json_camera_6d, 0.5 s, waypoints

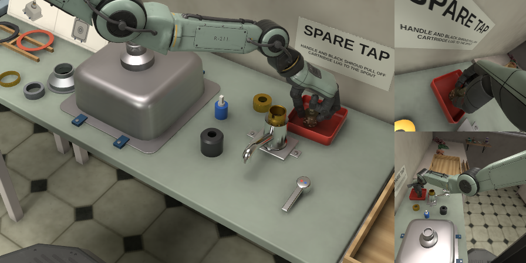R 284 -48 1392, 2 72 69, 100 1 -4, 24, tips 19 33 148, 31 77 150, 7 76 149, -14 52 68. Camera 974, -1 -72 -69
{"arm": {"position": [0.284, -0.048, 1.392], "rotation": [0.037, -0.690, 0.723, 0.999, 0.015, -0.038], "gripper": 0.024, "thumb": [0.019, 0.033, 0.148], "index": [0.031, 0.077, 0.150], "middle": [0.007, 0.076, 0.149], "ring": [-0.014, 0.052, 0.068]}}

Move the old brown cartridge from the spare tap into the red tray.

{"arm": {"position": [0.283, -0.046, 1.393], "rotation": [0.038, -0.688, 0.724, 0.999, 0.021, -0.032], "gripper": 0.030, "thumb": [0.019, 0.029, 0.148], "index": [0.031, 0.081, 0.150], "middle": [0.007, 0.080, 0.149], "ring": [-0.014, 0.051, 0.068]}}
